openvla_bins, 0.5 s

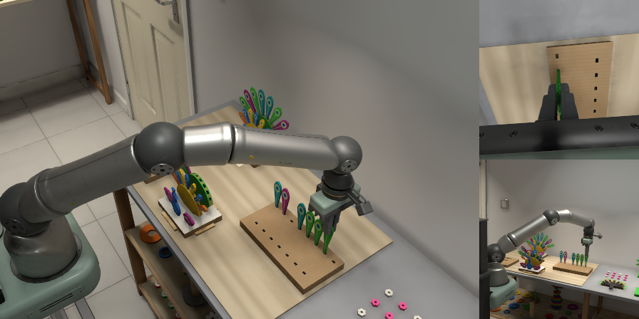R 210 160 1104, 0 76 65, -82 37 -43, 5. Camera 971, 0 -76 -65

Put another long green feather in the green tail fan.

81 107 115 128 128 128 13
